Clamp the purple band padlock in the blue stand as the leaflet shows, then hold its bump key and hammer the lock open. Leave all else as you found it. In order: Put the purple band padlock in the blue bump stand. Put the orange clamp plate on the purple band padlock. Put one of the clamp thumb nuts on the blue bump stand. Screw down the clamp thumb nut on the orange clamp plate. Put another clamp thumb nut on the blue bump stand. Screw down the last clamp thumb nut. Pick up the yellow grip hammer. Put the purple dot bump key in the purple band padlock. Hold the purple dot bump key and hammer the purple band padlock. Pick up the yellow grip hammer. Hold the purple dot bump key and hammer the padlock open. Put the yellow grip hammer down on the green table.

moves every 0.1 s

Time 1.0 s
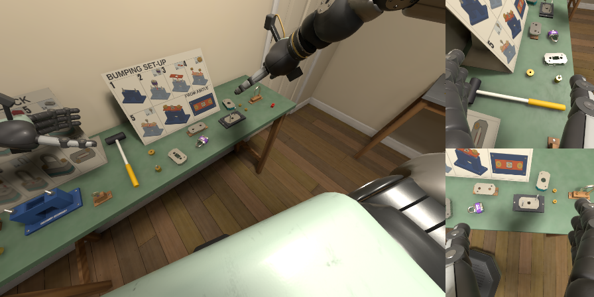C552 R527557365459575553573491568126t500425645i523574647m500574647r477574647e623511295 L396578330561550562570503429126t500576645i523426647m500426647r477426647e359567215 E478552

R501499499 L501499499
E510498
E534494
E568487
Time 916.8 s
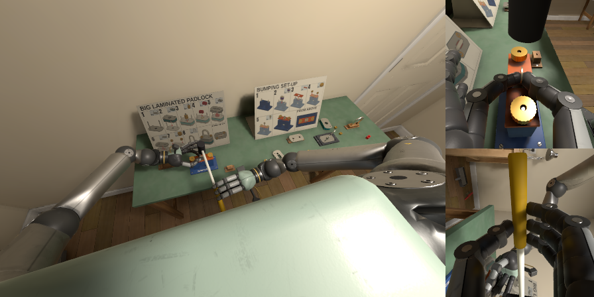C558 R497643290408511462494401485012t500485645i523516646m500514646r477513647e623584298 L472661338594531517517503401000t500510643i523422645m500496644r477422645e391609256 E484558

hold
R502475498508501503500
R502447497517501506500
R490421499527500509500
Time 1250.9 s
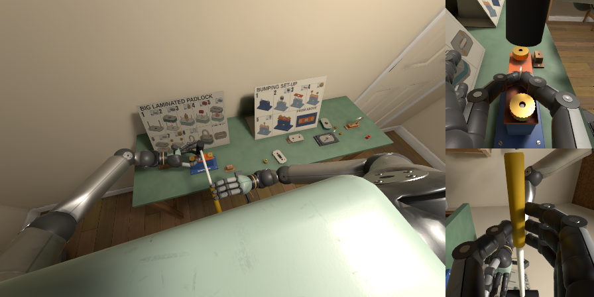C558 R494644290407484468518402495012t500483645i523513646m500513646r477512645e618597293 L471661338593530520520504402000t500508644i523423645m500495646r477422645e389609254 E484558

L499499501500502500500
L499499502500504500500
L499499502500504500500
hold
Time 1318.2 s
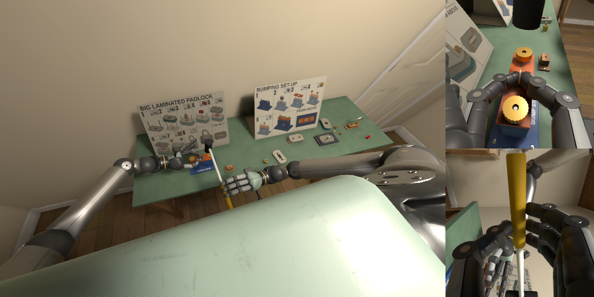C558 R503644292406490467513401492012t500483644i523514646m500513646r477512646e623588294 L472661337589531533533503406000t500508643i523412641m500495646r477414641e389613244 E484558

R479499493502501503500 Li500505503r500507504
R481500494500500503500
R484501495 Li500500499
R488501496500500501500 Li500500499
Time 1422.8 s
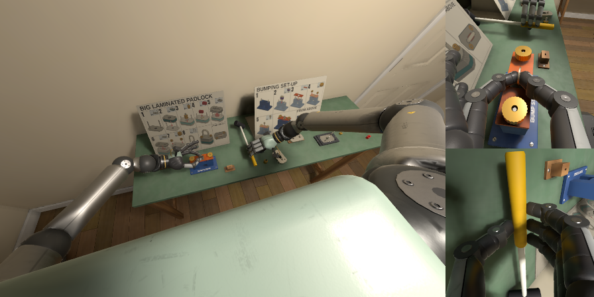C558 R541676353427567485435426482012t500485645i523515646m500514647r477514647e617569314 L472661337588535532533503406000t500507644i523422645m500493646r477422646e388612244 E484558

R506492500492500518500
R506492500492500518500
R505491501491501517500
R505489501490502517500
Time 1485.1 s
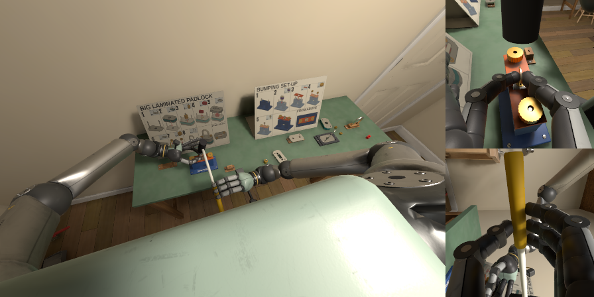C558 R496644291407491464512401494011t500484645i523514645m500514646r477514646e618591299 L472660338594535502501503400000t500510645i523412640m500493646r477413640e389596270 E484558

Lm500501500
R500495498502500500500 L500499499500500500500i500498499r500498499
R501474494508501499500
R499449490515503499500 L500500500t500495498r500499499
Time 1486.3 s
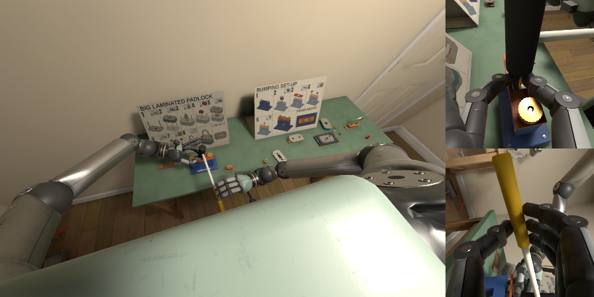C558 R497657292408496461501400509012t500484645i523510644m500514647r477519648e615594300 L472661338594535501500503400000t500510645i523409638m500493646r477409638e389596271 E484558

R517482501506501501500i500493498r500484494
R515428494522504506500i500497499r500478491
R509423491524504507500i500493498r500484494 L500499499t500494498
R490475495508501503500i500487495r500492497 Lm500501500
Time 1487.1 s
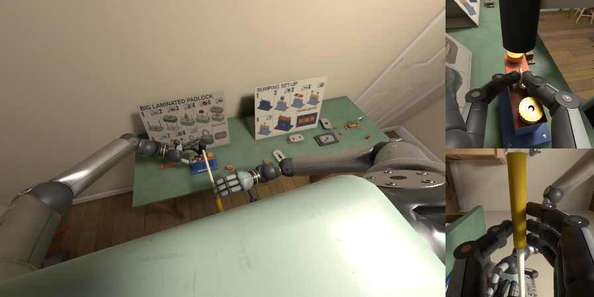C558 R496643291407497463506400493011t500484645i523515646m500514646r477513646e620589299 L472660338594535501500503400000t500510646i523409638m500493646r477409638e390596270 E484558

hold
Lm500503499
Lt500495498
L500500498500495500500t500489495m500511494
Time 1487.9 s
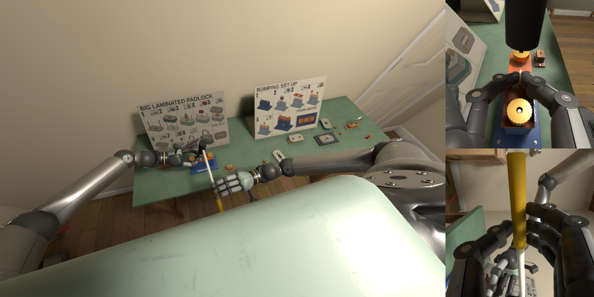C558 R496643291407498463505400493011t500484645i523515646m500514646r477513646e620589299 L472660338590536526527503404000t500508645i523414641m500494645r477414641e383603254 E484558

L499499498500493500500i500507504m500529482r500507504
Li500506503r500507503
hold
hold
hold
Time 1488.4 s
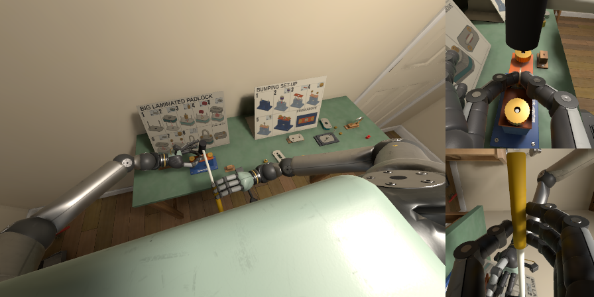C558 R495643291407497463505400493011t500484645i523515646m500514646r477513646e619589299 L472660337589536529530503405000t500508645i523421645m500494645r477422644e382604250 E484558

hold
L499500499
hold
hold
hold
L499501499
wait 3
L499502498
hold
L499502498500500500500
hold
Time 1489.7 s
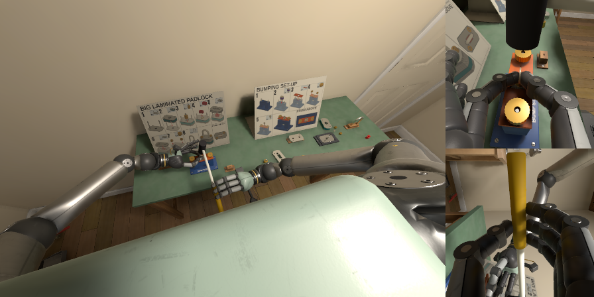C558 R495643291407497463505400493011t500484645i523515646m500514646r477513646e619589299 L472661338589535529530503405000t500508644i523421645m500494645r477422644e383604250 E484558

hold
L499500499
L499499499
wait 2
L499501499
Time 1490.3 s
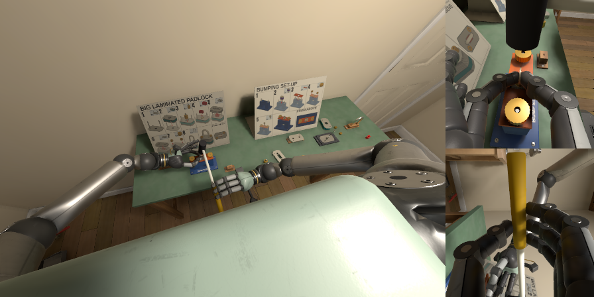C558 R495643291407497463505400493011t500484645i523515646m500514646r477513646e619589299 L472661338589535529530503405000t500508645i523421645m500494645r477422644e383604250 E484558

Ri500487495r500491497
L499502498
hold
hold
R500500499500500500500
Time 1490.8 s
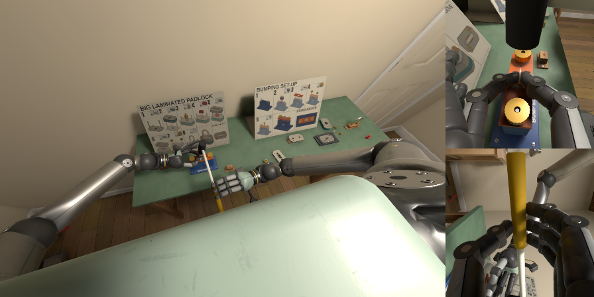C558 R496643291407497463505400493011t500484645i523515646m500514646r477513646e619589299 L472661338589535529530503405000t500508645i523421645m500494645r477422644e383604250 E484558

hold
R499499499 L499502499
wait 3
L499503498
hold
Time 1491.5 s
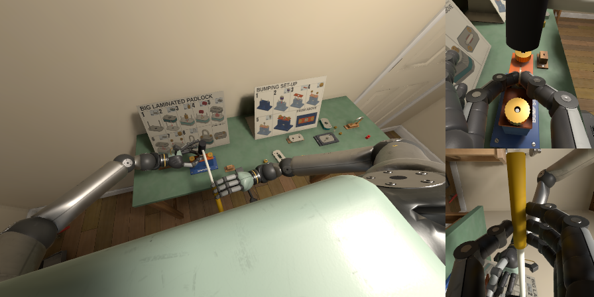C558 R495643291407497463505400494011t500484645i523515646m500514646r477513646e619589299 L472661338589535529530503405000t500508644i523421645m500494645r477422644e383604251 E484558

hold
hold
L499504499
L499505499
L499505498
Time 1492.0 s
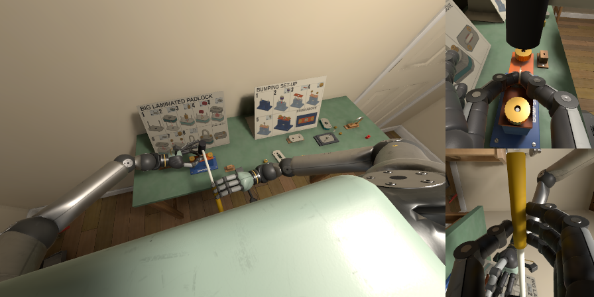C558 R495643291407497463505400494011t500484645i523515646m500514646r477513646e619589300 L472661338589535529530503405000t500508644i523421645m500494645r477422644e383604251 E484558

hold
L499502499
L499499499
hold
Lt500479488i500501501m500530480r500501501
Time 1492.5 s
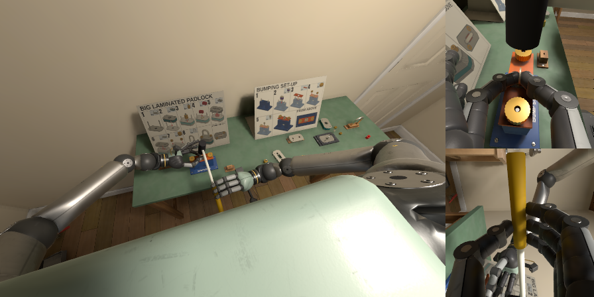C558 R495643291407497463505400494011t500484645i523515646m500514646r477513646e619589299 L472661338589535529530503405000t500508644i523421645m500494645r477422644e383604250 E484558

L499499498
hold
Lt500484492i500501500m500523487
Lt500494497i500500499m500508496
Lt500501500m500500501r500499499
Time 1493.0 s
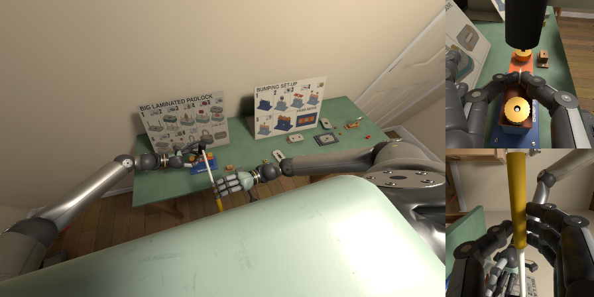C558 R495643291407497463505400494011t500484645i523515646m500514646r477513646e619589299 L472661337589535529530503405000t500508645i523423645m500494645r477423645e383604250 E484558

L499499499i500499500m500499500
Li500499500
Lt500500499m500500499
Lt500502499m500498499
Lt500506500i500492496m500494500r500492496
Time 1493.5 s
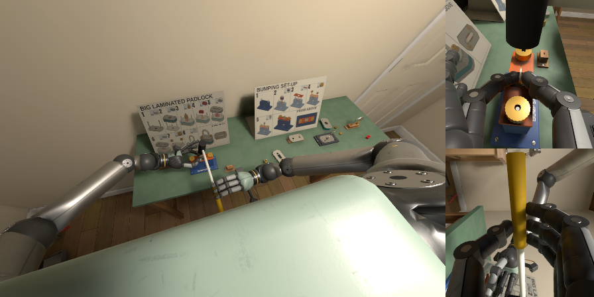C558 R495643291407497463505400494011t500484645i523515646m500514646r477513646e620589299 L472661337589535529530503405002t500511645i523421645m500491645r477421644e383604250 E484558

Lt500507500i500486492m500494501r500485492
Lt500505500i500482489r500485492
Lt500502500i500487491r500485490
L500499498500498500500i500490492r500490492
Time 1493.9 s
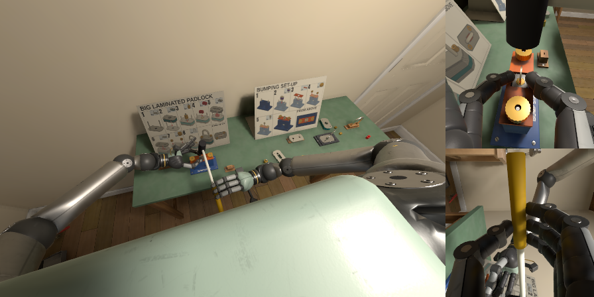C558 R495643291407497463505400494011t500484645i523515646m500514646r477513646e620589299 L472661337589535529530503405012t500516645i523403634m500486646r477403634e383604250 E484558

L500499498500496500500r500493494
Li500494494
Li500496496
Li500497498r500499499
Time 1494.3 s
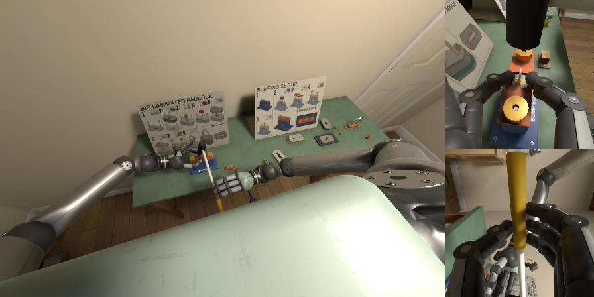C558 R495643291407497463505400494011t500484645i523515646m500514646r477513646e620589299 L472661337588535532533503406012t500516645i523402633m500486646r477398630e382605248 E484558

Lr500499499
Li500496496
Li500497497
hold
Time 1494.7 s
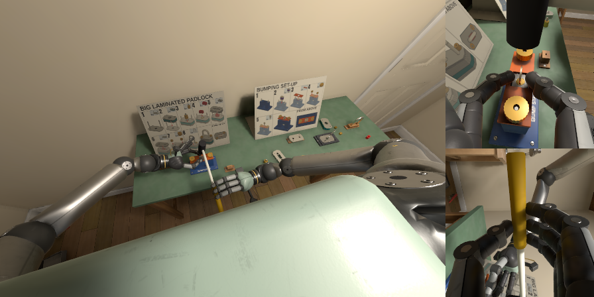C558 R495643291407497463505400494011t500484645i523515646m500514646r477513646e620589299 L472661337588535532533503406012t500516645i523398630m500486646r477398629e382605248 E484558

Rt500521490i500486494 L501500498
hold
hold
hold
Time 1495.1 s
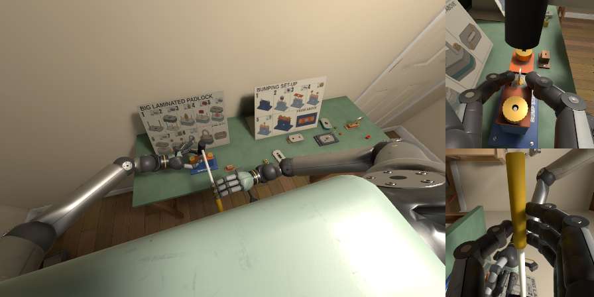C558 R495643291407497463505400494011t500484645i523514646m500514646r477513646e620589299 L472661337588535532533503406012t500516645i523398629m500486646r477398629e383605248 E484558

L502497499500500501500
L503496499500500502500
hold
hold
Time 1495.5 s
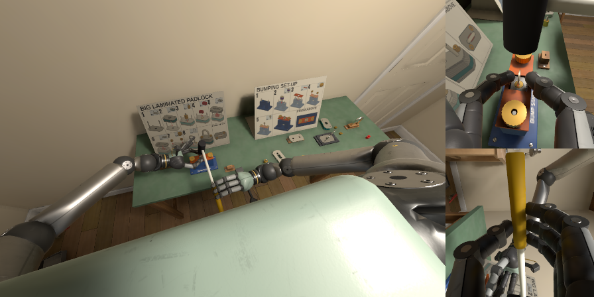C558 R495643291407497463505400494011t500484645i523514646m500514646r477513646e620589299 L473660337587537532533504406012t500516645i523398629m500486646r477398629e382605248 E484558

hold
L500498499501500500500
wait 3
Lt500497500m500503500
Lt500496500m500504500
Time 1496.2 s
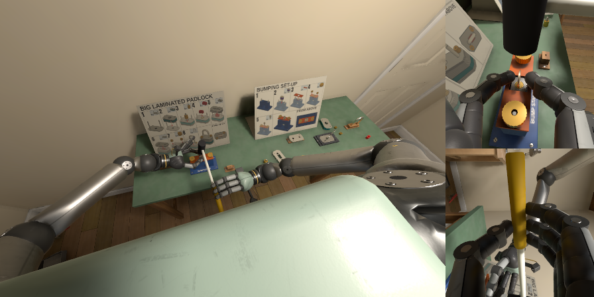C558 R495643291407497463505400494011t500484645i523514646m500514646r477513646e620589299 L473660337587537532533504406010t500515645i523398629m500487646r477398629e382605248 E484558

Lt500496500m500504500
Lt500496500m500504500
Lt500496500m500504500
Lt500496500m500505500
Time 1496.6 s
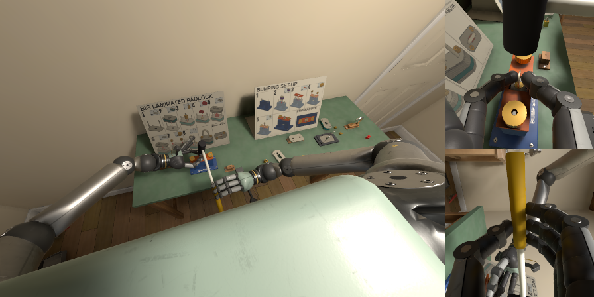C558 R495643291407497463505400494011t500484645i523514646m500514646r477513646e620589299 L473660337587537532533504406001t500511645i523398629m500491647r477398629e382605248 E484558

Lt500496500m500502500
hold
Lt500493497i500502502m500513494r500502502
Lt500485492i500506505m500525485r500505504
Lt500480488m500533478r500506505
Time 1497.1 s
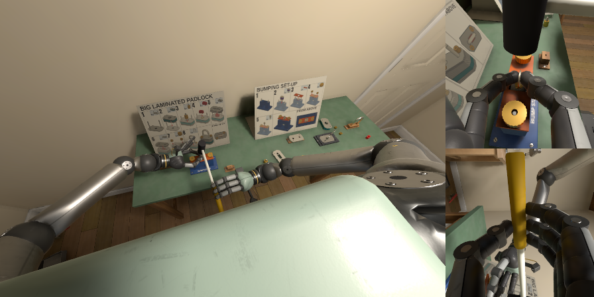C558 R495643291407497463505400494011t500484645i523514646m500514646r477513646e620589299 L473660337587537532533504406000t500508644i523400631m500494646r477399631e382605248 E484558

Li500506505r500506505
Lt500480489i500506505r500506505
Li500507505r500507505
Li500507505r500507504
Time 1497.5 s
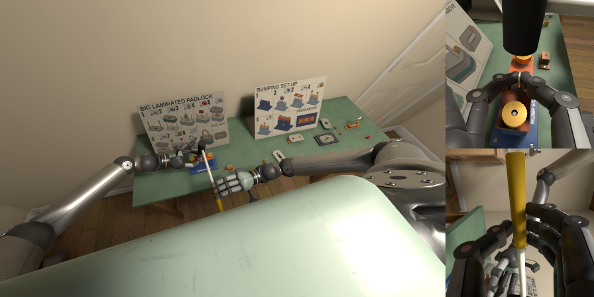C558 R495643291407497463505400494011t500484645i523514646m500514646r477513646e620589299 L473660337587537532533504406000t500507644i523407637m500494646r477407637e382605248 E484558

Li500507504r500507504
Li500507504r500507504
L499499498r500507504
Li500506503r500507504
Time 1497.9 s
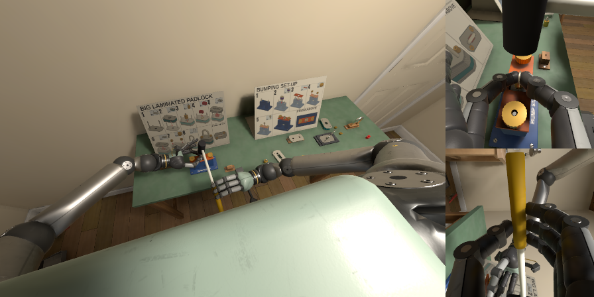C558 R495643291407497463505400494011t500484645i523514646m500514646r477513646e620589299 L473660337587537532533504406000t500507644i523415642m500494646r477416642e382605248 E484558

Lr500507503
hold
Li500504501
L499499499500502501500
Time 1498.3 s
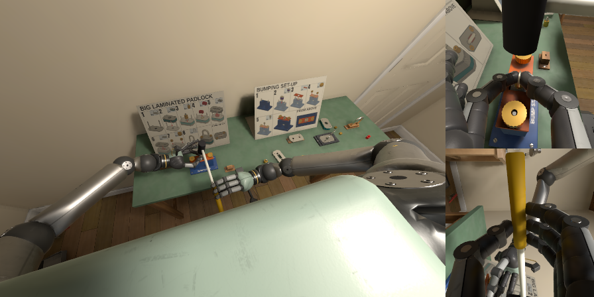C558 R495643291407497463505400494011t500484645i523514646m500514646r477513646e620589299 L473660337587537532533504406000t500507644i523420644m500494646r477422645e382605248 E484558

L499499500500510501500
L499499501500518500500
L499499502500523500500
L499499502500522500500
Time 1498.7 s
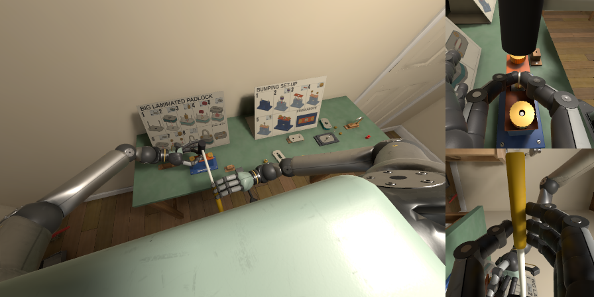C558 R495643291407497463505400494011t500484645i523514646m500514646r477513646e620589299 L473660338592537512511505401000t500507644i523423645m500494646r477423645e386600262 E484558

L499498501499514500500
hold
hold
hold
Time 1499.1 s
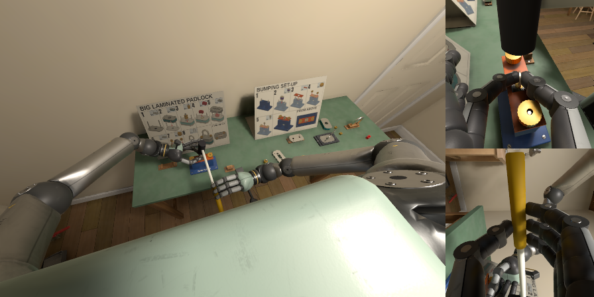C558 R495643290407497463505400494011t500484645i523514646m500514646r477513646e619589299 L473660338593537500499504400000t500507644i523423645m500494646r477423645e389596270 E484558

Lt500482490i500500501m500528483
Lt500487493m500522489r500500501
Lt500490495m500517492
Lt500492496m500513494
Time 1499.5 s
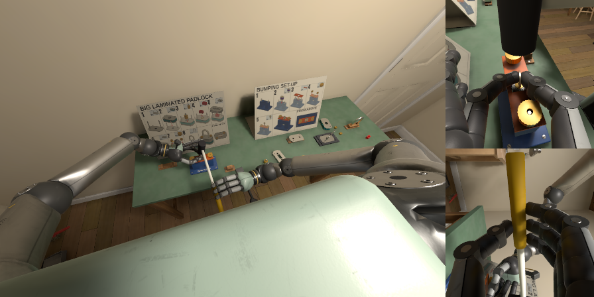C558 R496643290407497463505400494011t500484645i523514646m500514646r477513646e620589299 L473660338593537500499504400000t500508644i523422645m500494646r477422645e389596271 E484558

L500499499t500493497m500511495r500501500
Lt500494497m500509496
Lt500495498i500499499m500507497r500499499
Li500498499m500506498r500497498
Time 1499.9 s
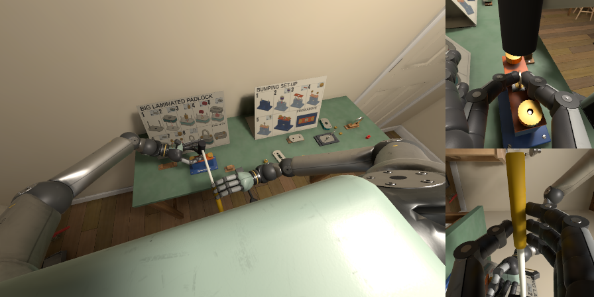C558 R496643290407497463505400494011t500484645i523514646m500514646r477513646e620589299 L473660338593537500499504400000t500509645i523422645m500494646r477423645e389596271 E484558

Lt500497498i500497499m500505498r500497499
Lt500499499i500499500m500502499r500500501
Lt500500499i500502501m500500499r500502501
Lt500501500m500499500r500503501
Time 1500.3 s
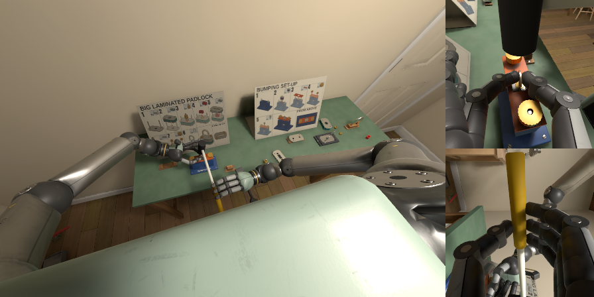C558 R496643290407497463505400494011t500484645i523514646m500514646r477513646e620589299 L473660338593537500499504400000t500510645i523421645m500493646r477421645e389596271 E484558

hold
Lt500501500m500499500
Lt500503500m500497500
Lt500506500i500492496m500494500r500491496
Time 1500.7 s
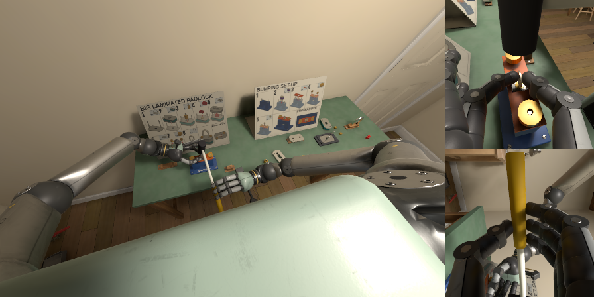C558 R495643290407497463505400494011t500484645i523514646m500514646r477513646e620589299 L473660338593537500499504400003t500512645i523422645m500491646r477423645e389596271 E484558

Lt500504500i500486492r500486493
Li500486492r500486492
Li500487491r500487491
Li500488491r500487491
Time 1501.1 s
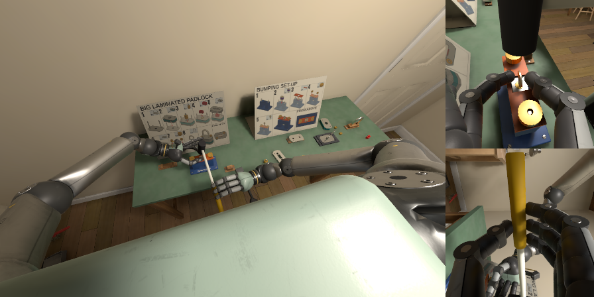C558 R495643290407497463505400494011t500484645i523514646m500514646r477513646e620589299 L473660338593537500499504400011t500515645i523407637m500486646r477408637e389596271 E484558

Li500491493
Lr500494495
Li500498498
Li500499499
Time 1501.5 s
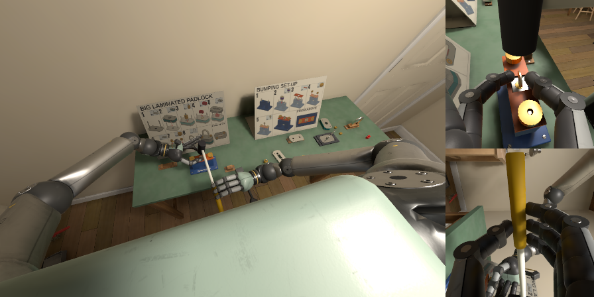C558 R495643290407497463505400494011t500484645i523514646m500514646r477513646e620589299 L473660338593537500499504400012t500515645i523398630m500486646r477398630e389596271 E484558

hold
L500499498501498500500i500497498
L500499497501490500500
L500500495500482500500i500499499
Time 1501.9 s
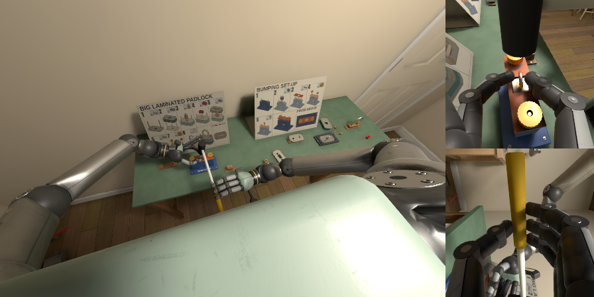C558 R495643290407497463505400494011t500484645i523514646m500514646r477513646e619589299 L473660338593537506505504400012t500515645i523398630m500486646r477398629e387598266 E484558

L499499494500478500500
L499498495500478500500e488515455
L499499497500486500500
hold
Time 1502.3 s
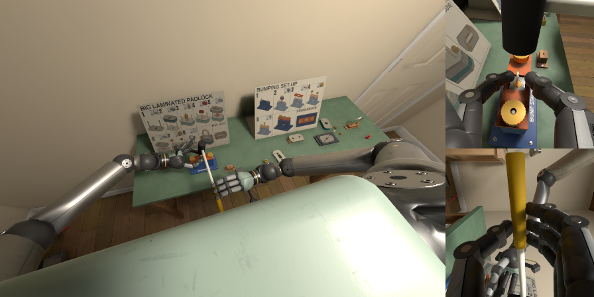C558 R496643291407498463505400494011t500484645i523514646m500514646r477513646e620589300 L473660337587538531532504405012t500516645i523398629m500486646r477398629e382604249 E484558

hold
hold
hold
hold
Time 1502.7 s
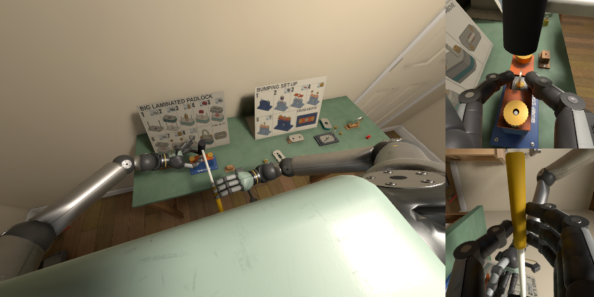C558 R495643291407497463505400494011t500484645i523514646m500514646r477513646e620589299 L473660337587538531532504405012t500516645i523398629m500486646r477398629e382604248 E484558

L500499497500499500500
hold
L500499499
hold
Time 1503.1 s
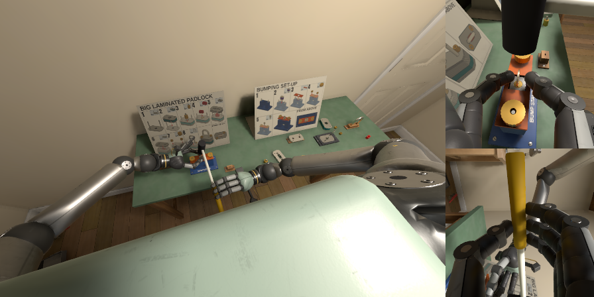C558 R495643291407497463505400494011t500484645i523514646m500514646r477513646e620589299 L473660337587538532533504406012t500516645i523398629m500486646r477398629e382605248 E484558

L500499499
hold
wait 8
L500499500
hold
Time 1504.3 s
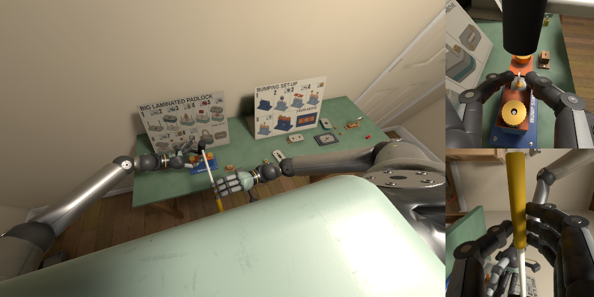C558 R495643291407497463505400494011t500484645i523514646m500514646r477513646e620589299 L473660337587538532533504406012t500516645i523398629m500486646r477398629e382605248 E484558

hold
hold
L500502499501500498500
Rt500521491m500487494r500490496 L499504498502500496500
hold
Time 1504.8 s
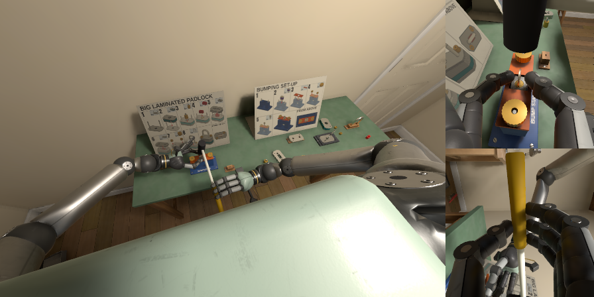C558 R495643291407497463505400494011t500484645i523514646m500514646r477513646e620589299 L473661337588535532533504406012t500516645i523398629m500486646r477398629e383605247 E484558

L499500499500500499500
hold
hold
Lt500498500m500501500
Lt500495500m500505500
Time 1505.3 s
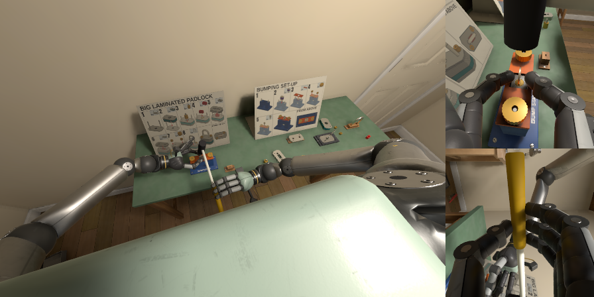C558 R495643291407497463505400494012t500484645i523514646m500513646r477513646e620589299 L473661337588534532533504406011t500515645i523398629m500486646r477398629e383606247 E484558

hold
Lt500495500m500505500
Lt500495500m500505500
Lt500495500m500505500
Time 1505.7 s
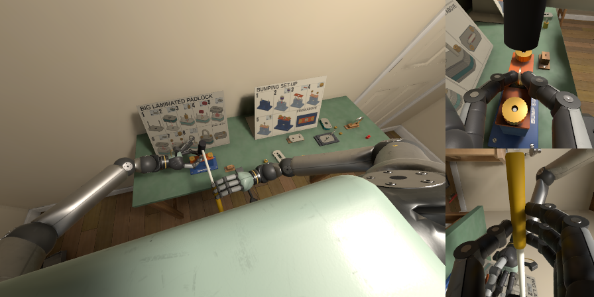C558 R495643291407497463505400494012t500484645i523514646m500513646r477513646e620589299 L473661337588534532533504406001t500510645i523398629m500491647r477398629e383606247 E484558

Lt500499499m500503498
Lt500491495i500503502m500515492r500503503
Lt500483490i500506505m500526484r500506505
Lt500479488i500506505m500531480r500506505
